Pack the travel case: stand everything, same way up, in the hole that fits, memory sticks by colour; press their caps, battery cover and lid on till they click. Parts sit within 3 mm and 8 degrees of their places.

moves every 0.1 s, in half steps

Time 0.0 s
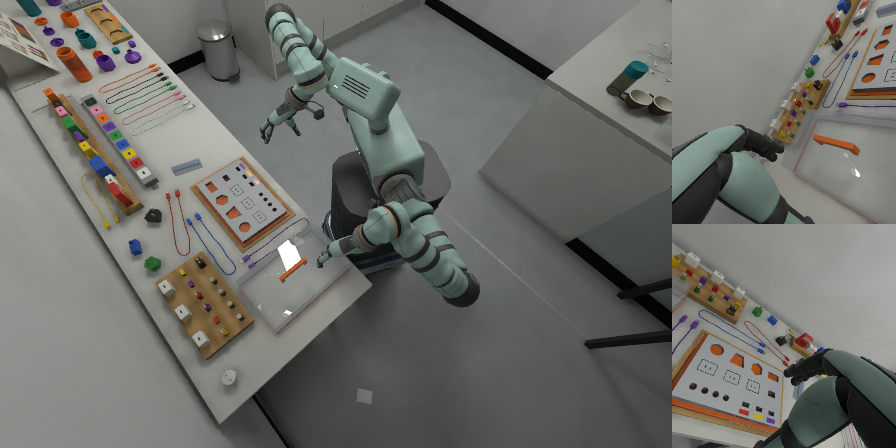C563 R473681412500600500405500470080t513490603i518589604m503590605e471642490 L516689320500600500595500530081t513510603i518411604m503410605e593686301

R501498504 L503496503
hold
Ri501500500
R502496501m501500500
Ri502500500m502500500 L500496502
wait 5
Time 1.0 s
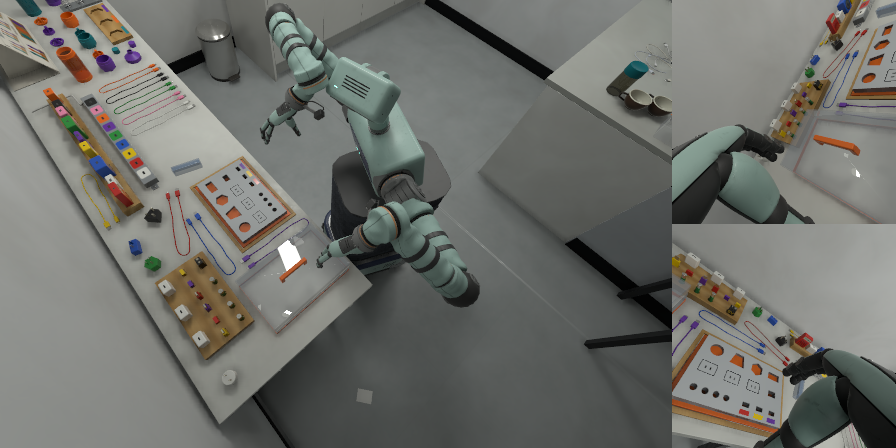C563 R473680412500600500405500470080t513490603i520589604m505590605e471642490 L516689320500600500595500530081t513510603i518411604m503410605e593686301

R503492503 L503492503
R505482505e512480505 L505480505e504482501
R505468505499500502500e518460508 L505468505499500502500e511464504
R507454504e520448508 L507456504e514448505
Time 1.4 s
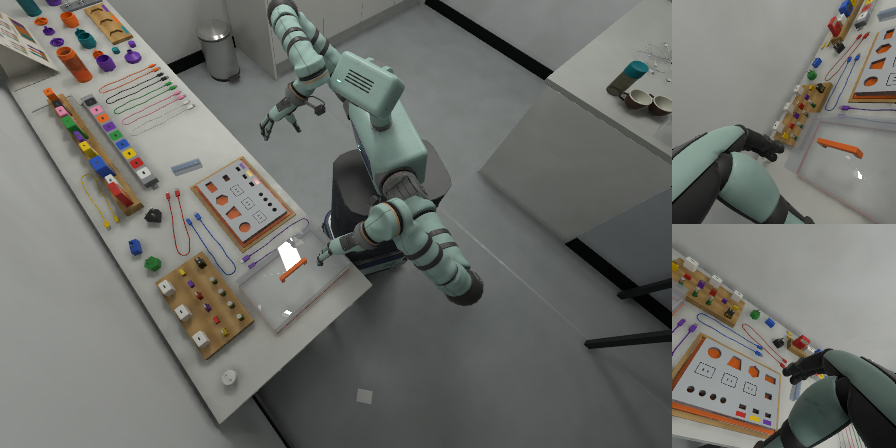C563 R474675412499600500405499470080t513490603i520589604m505590605e473637491 L516684321499600500595501530081t513510603i518411604m503410605e594683301

R507448504e522444507 L507448504e512440505
R503442503e524444507 L503442503e505436505
R499450502e518452506 L499448502e505442503
R496458501e515456505 L499456502e509448504
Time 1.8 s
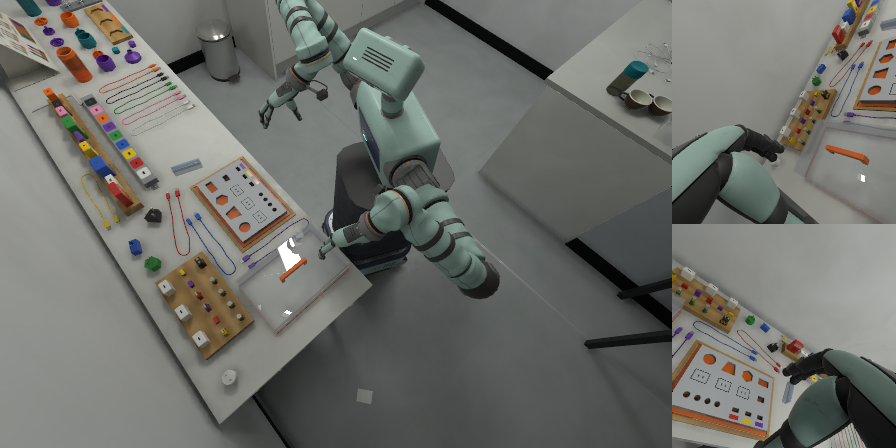C563 R475664413499600500405499470080t513490603i520589604m505590605e479625493 L517672321499600500595501530081t513510603i518411604m503410605e596669302

R499464502e513458503 L500462502e509452504
R501458504e513456503 L502456501e509450504
R503456503e515454503 L503454503e509446504
R502458501e513456501 L501456504e507448504
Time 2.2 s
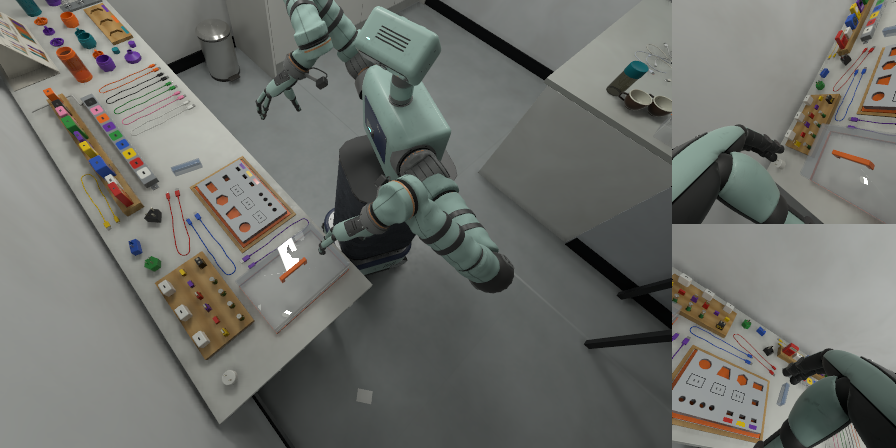C563 R475655413499600500405499470080t513490603i520589604m505590605e482615494 L517663321500600500595500530081t513510603i518411604m503410605e598658303

R500460502e513458501 L499458504e507450504
R499462502e511460502 L499460502e507452504
R499462502e511460502 L500460502e507454503
R499462502e511458502 L500460502e507452503
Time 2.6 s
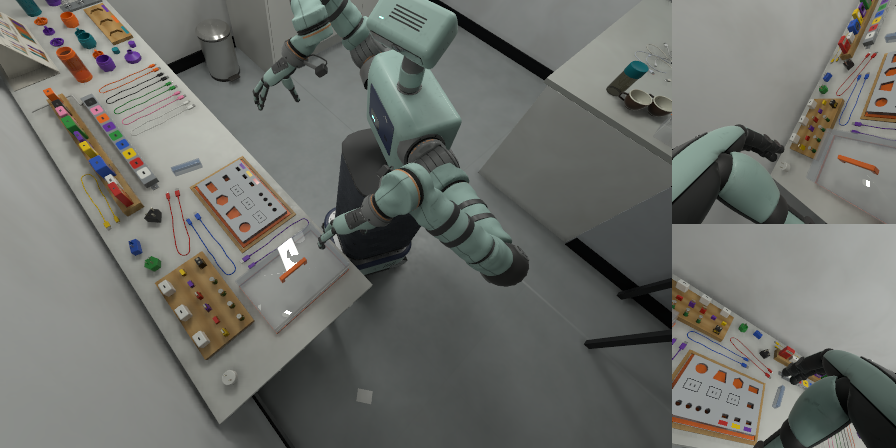C563 R474647412499600500405499470080t513490603i520589604m505590605e485605494 L516655321500600500595500530081t513510603i518411604m503410605e600647304

R499460502500500500500e511458502 L500460502500500500500e505450503
R499462504e508460500 L500462502e505452503
R499472502e506462501 L499470502500500500500e507456503
R499484502e504476499 L499484502
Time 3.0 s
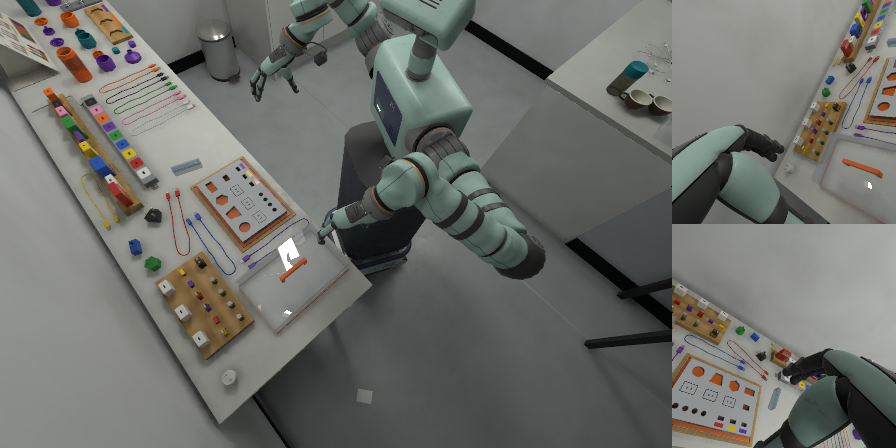C563 R474640412499600500405500470080t513490603i520589604m505590605e487596494 L516648320500600500595500530081t513510603i518411604m503410605e601637305

R499494502500500498500e501492498
hold
R500496502
L501494504500500500500
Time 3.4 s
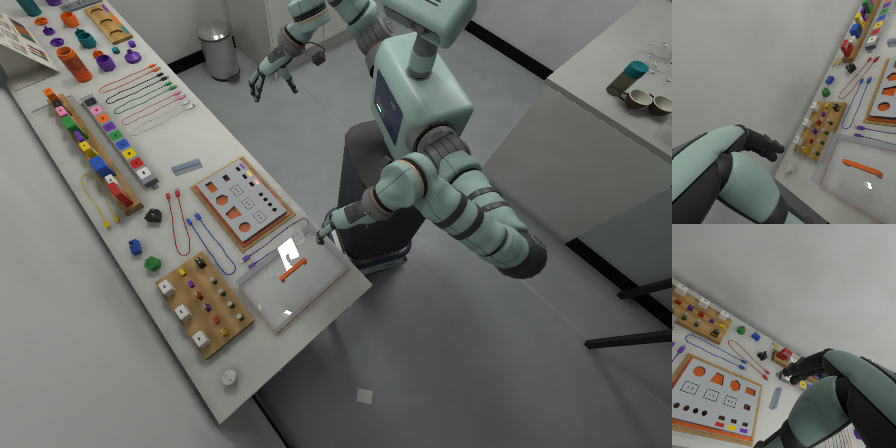C563 R473641412501600500405501470080t513490603i520589604m505590605e487595494 L516649320500600500595500530081t513510603i518411604m503410605e602636305

hold
B501499502
B503494510
B507486522
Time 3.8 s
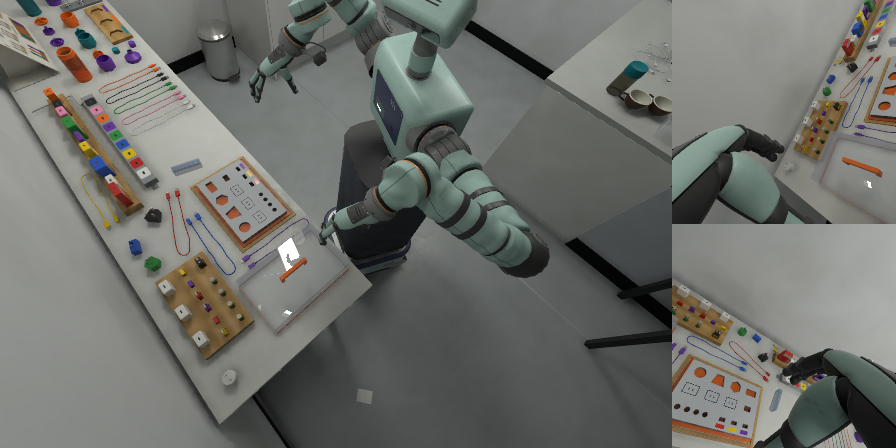C563 R473640411500600500405500468080t513490603i520589604m505590605e486595494 L518649320500600500595500532081t513510603i518411604m503410605e602636306

B511479535
B514472546
B518466555
B521462562
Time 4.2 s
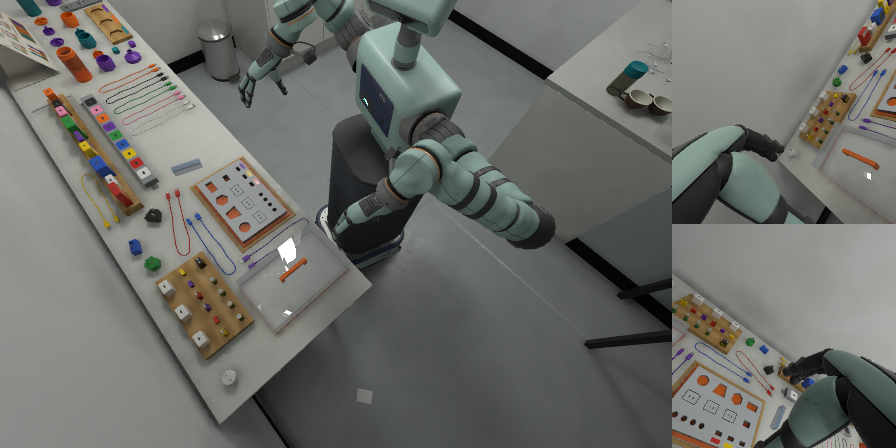C563 R466640408500600500411500454080t513490603i520589604m505590605e469595492 L524648324500600500589500546081t513510603i518411604m503410605e609635320

B523459569
B524456573
B525455575
B526456575
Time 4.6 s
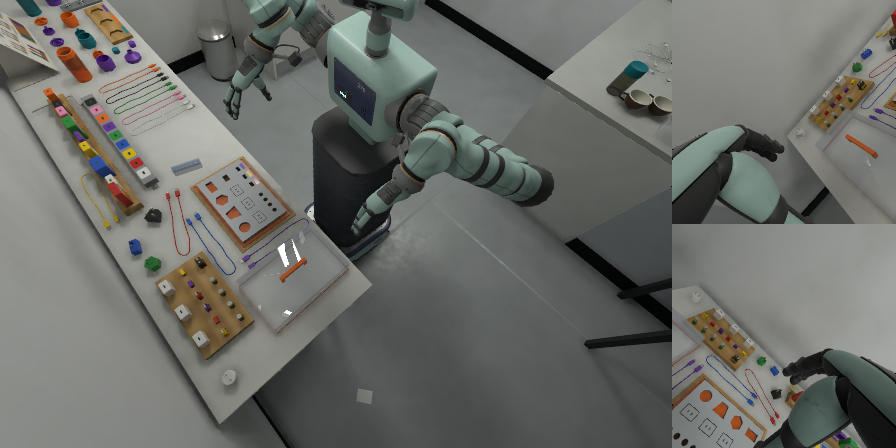C563 R459640399500600500424500436080t513490603i520589604m505590605e443595482 L533648330500600500576500565081t513510603i518411604m503410605e617636345

B525457573
B523459569
B520462563
B517468553
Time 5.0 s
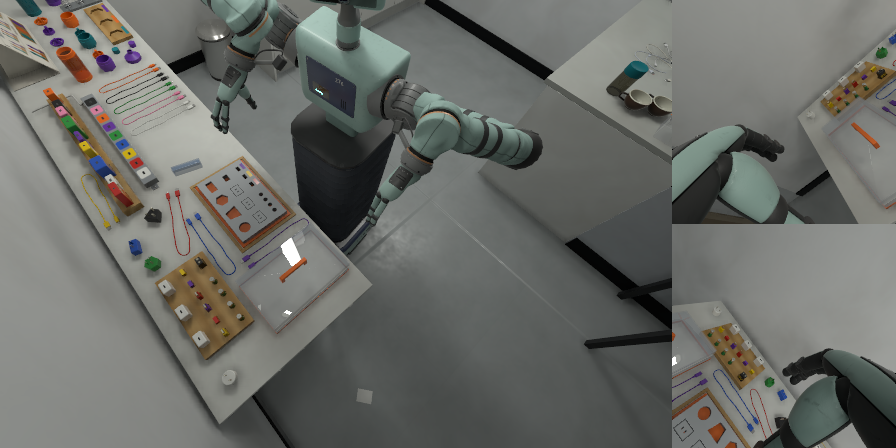C563 R452640390501600500438501421080t513490603i520589604m505590605e421595467 L539648338500600500562500579081t513510603i518411604m503410605e620636371

B514473544
B511480533
B507487521
B503494509
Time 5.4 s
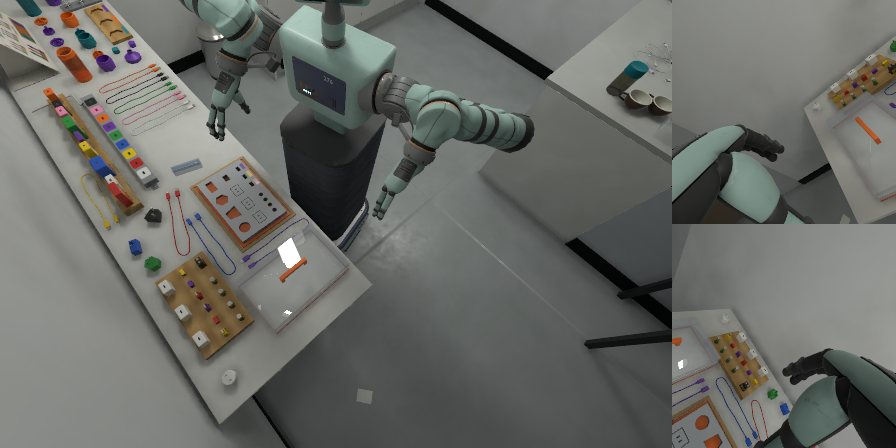C563 R451640385501600500445501416080t513490603i520589604m505590605e410595458 L542648341500600500554500584081t513510603i518411604m503410605e619636383

hold
hold
hold
hold
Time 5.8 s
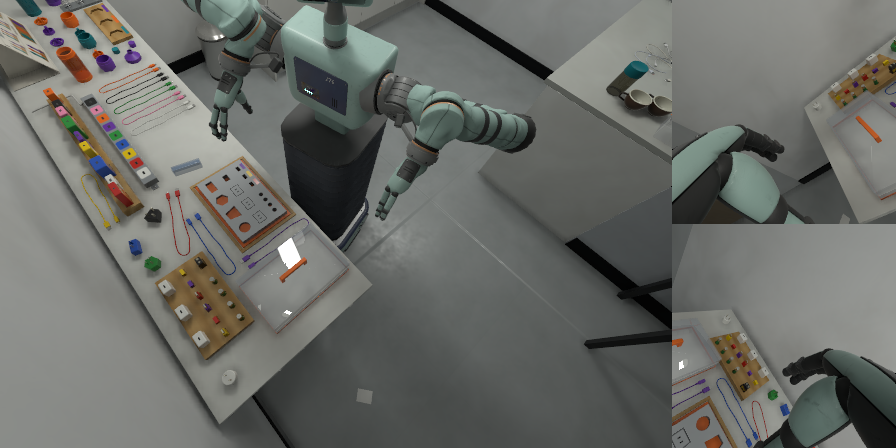C563 R452640385500600500445500416080t513490603i520589604m505590605e410595458 L543648341500600500554500584081t513510603i518411604m503410605e619636384

hold
hold
R501498504500500498500
R508502506503500495500
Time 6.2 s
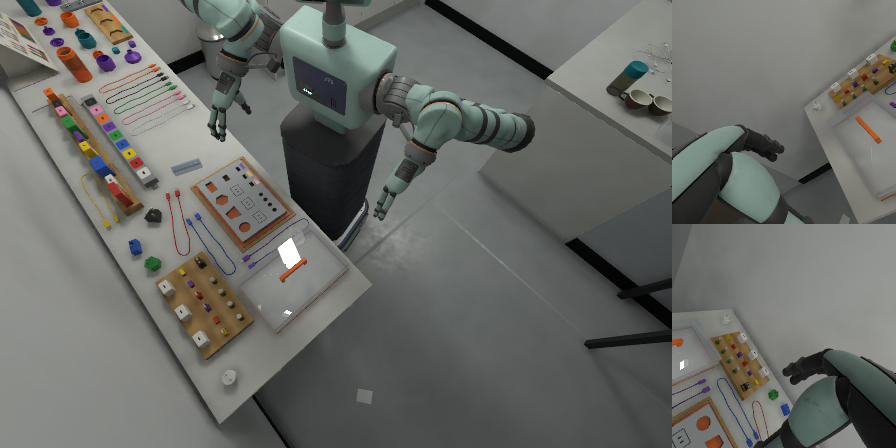C563 R452641385501600501445501416080t513490603i520589604m505590605e410595458 L542648341500600500554500584081t513510603i518411604m503410605e619636384

R512506509505500488500e498504499
R517510510508498480500e494504501
R521514511510498473500e492508500
R528516514513500466500e489510498
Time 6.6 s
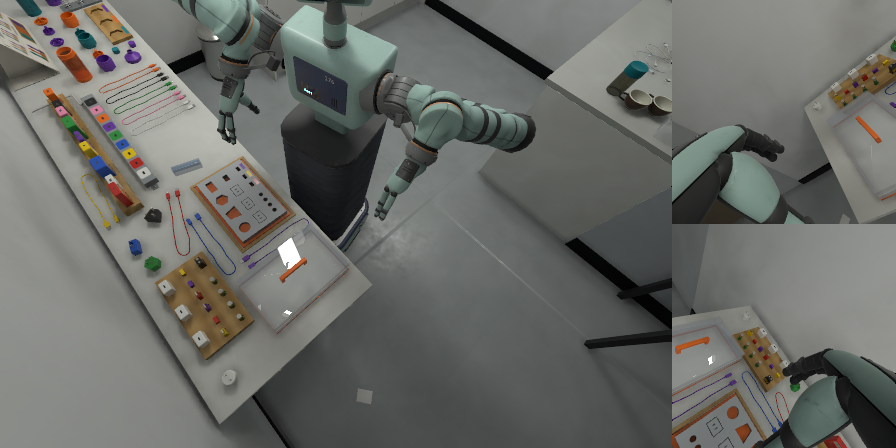C563 R457644387518598508447516416080t513490603i520589604m505590605e409596458 L543648341500600500554500584081t513510603i518411604m503410605e619635384

R537514516515502459500e487514499
R547506518517504451500e487514499
R554500518517506443500e484516502
R557488515517510434500e482518502
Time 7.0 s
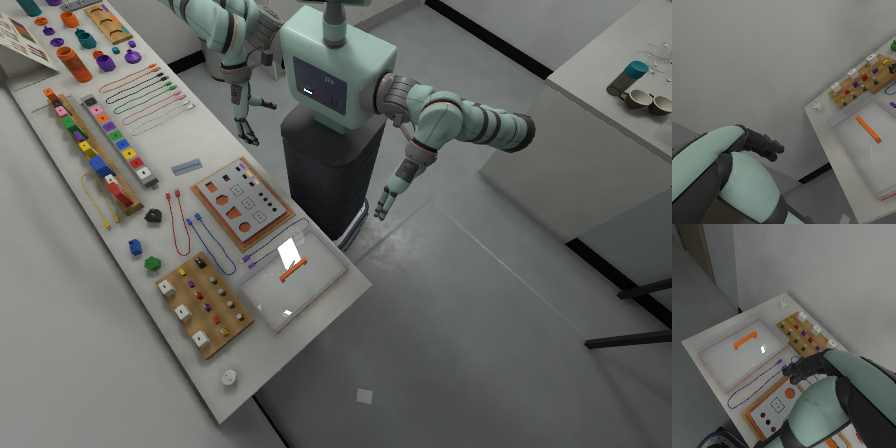C563 R469645391554582518457545422080t513490603i520589604m505590605e406599458 L543648341500600500554500584081t513510603i518411604m503410605e619636384

R558476511520514428500e480522503
R554458504522520421500e480524503
R545442491523526416500e478524503
R534426478525534414500e478526503
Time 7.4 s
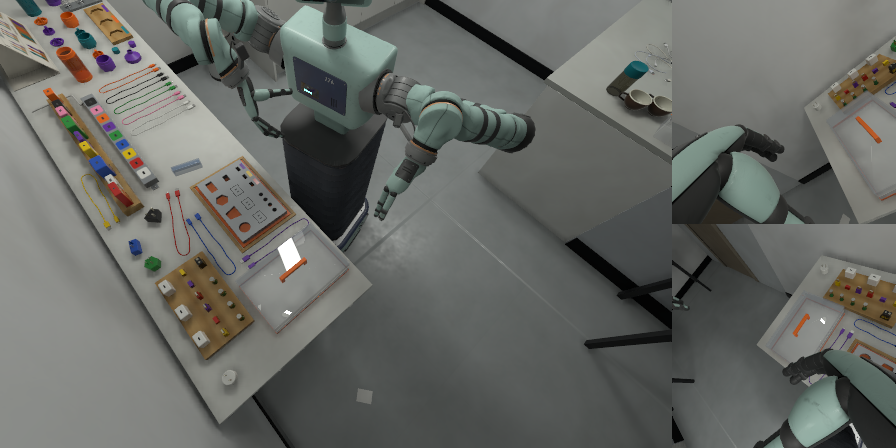C563 R482633389593534514482576438080t513490603i520589604m505590605e402603459 L542648341500600500554500584081t513510603i518411604m503410605e619636384

R516416463528540409500e477526505
R491412451531546406500e475530508
R462410435534554408500e477530507
R433420423538560409500e478530509
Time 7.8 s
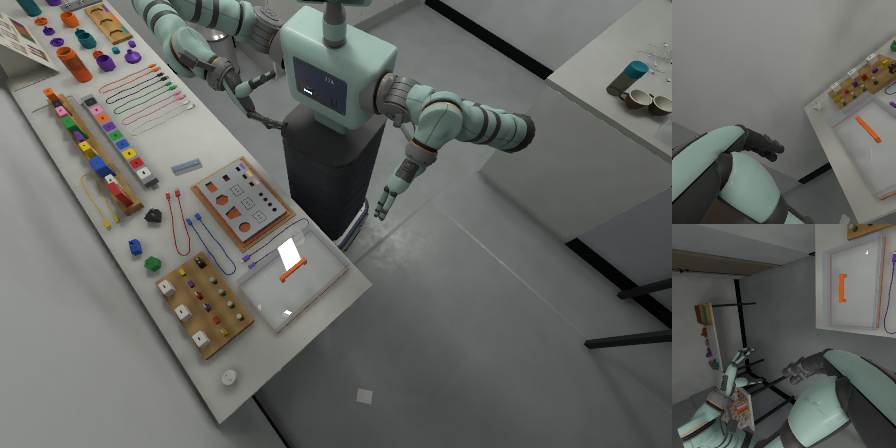C563 R478613375592467478521588458080t513490603i520589604m505590605e397609460 L543648341500600500554500584081t513510603i518411604m503410605e619636384

R405438418544562407500e478530509
R381464415549564410500e478532509
R364492421552564414500e480530511
R354522431556564417500e482528510
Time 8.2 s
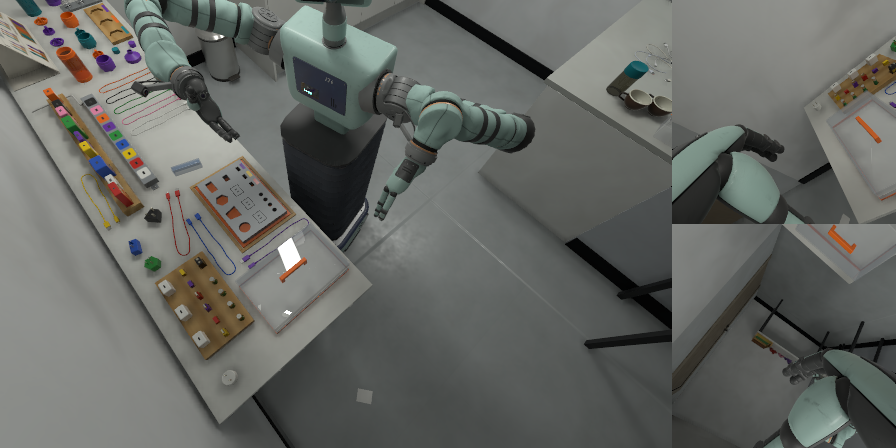C563 R449607355535441427560574469080t513490603i520589604m505590605e393615462 L542648341500600500554500584081t513510603i518411604m503410605e619636384

R351552445561562420500
R355578462564558423500
R355602477568558420500e484530510
R341626488569564410500e482540504
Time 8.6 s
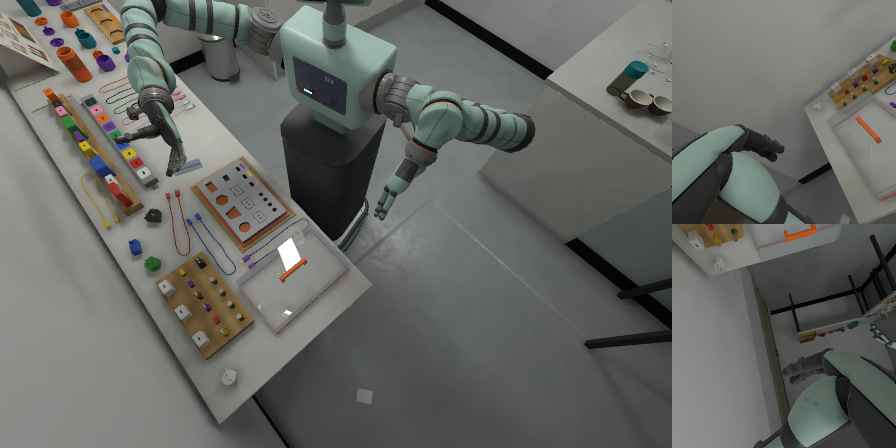C563 R415628346471484406583544467080t513490603i520589604m505590605e389620465 L543648341500600500554500584081t513510603i518411604m503410605e619636384

R320656501572572395500e482550500
R308678523569584383500e483556496
R324684546561590383500e485558497
R353674565552588389500e487560497
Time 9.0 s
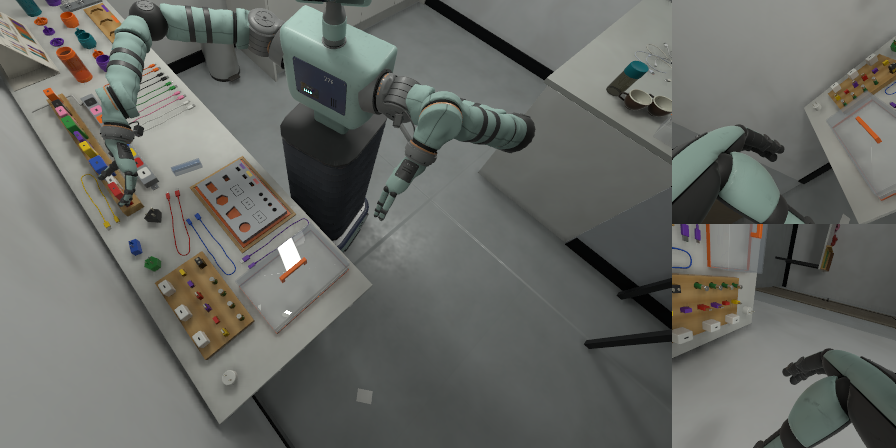C563 R375669354445565448567498426080t513490603i520589604m505590605e386632465 L542649341500600500554500584081t513510603i518411604m503410605e619636384

R388650576543582402500e489554498
R415626577536574416500e492550502
R439602572529564432500
R457580561524554443500
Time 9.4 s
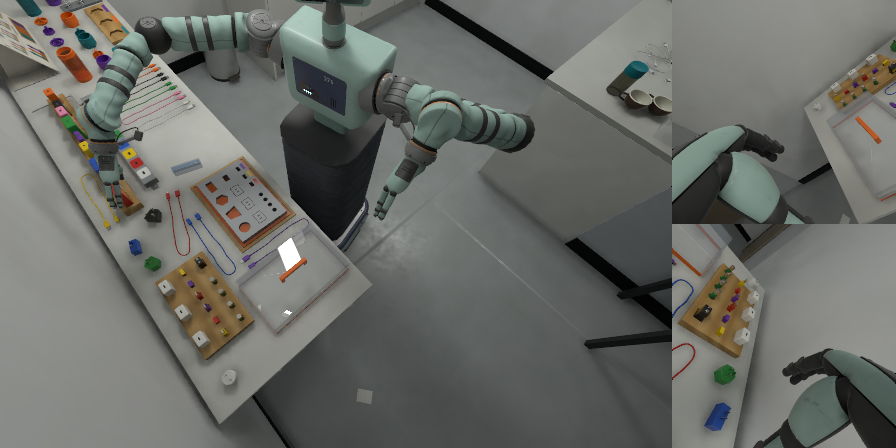C563 R359697371481598490516494402080t513490603i520589604m505590605e383643466 L542648341500600500554500584081t513510603i518411604m503410605e619636384

R470558548517544457500
R482538535512530471500
R491522523508518482500
R498508511503508493500
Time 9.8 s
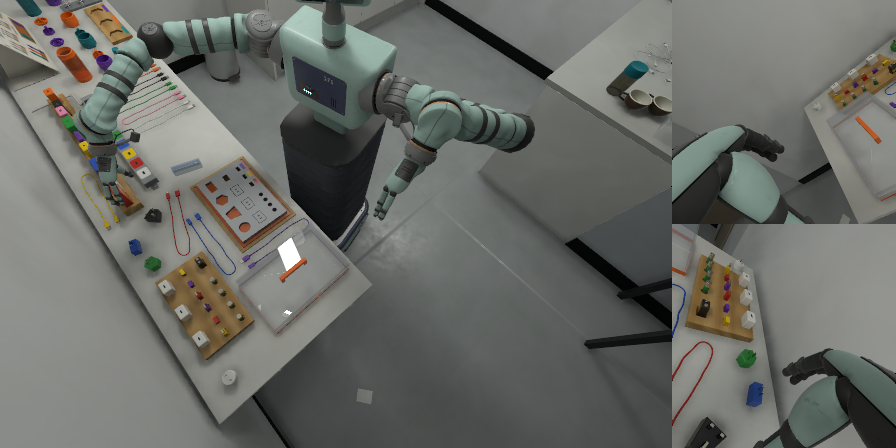C563 R356705378500600500495500400080t513490603i520589604m505590605e383647467 L542648341500600500554500584081t513510603i518411604m503410605e619636384

hold
hold
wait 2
R500496502
R501494504
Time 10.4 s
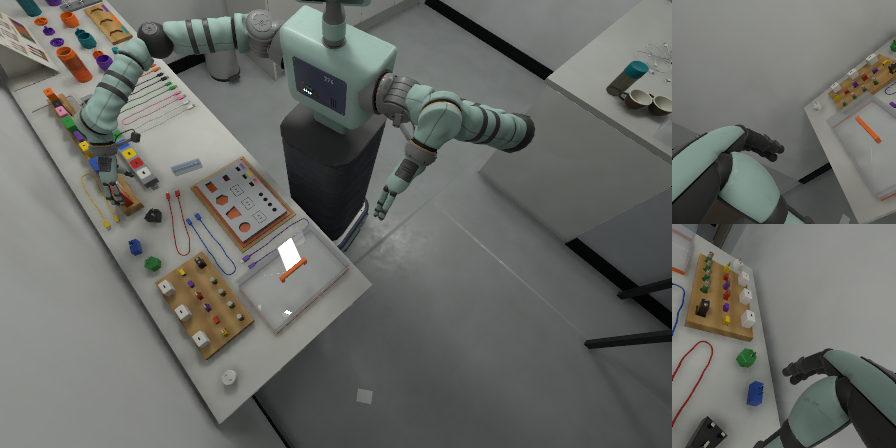C563 R356705378500600500495500400080t513490603i520589604m505590605e383647467 L542648341500600500554500584081t513510603i518411604m503410605e619636384

hold
hold
R502516501t500501500i500497501m500499500
R502538501t500506501i500492501m500493500
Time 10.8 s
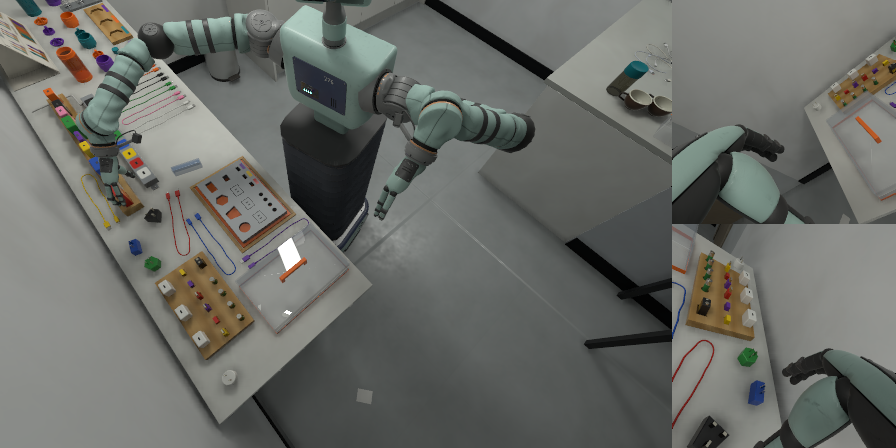C563 R356708378500600500495500400080t513490603i520587605m505589605e383648467 L542648341500600500554500584081t513510603i518411604m503410605e619636384

R500560502t500509501i500493501m500489500
R500574502500500500500t500508501i500495500m500495500
R500590502t500505500i500497500m500495500
R500598502t500513501i500494501m500494500
